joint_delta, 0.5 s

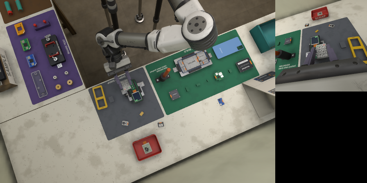R joints -2 107 115 137 134 99 -138, 583 -274 917, 80 -1 -60, -3 -100 -1, 37. Torso joints 662. Base. Camera 736 -293 1731, -12 7 -99, 41 91 1

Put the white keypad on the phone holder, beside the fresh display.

R453507519519532477505497
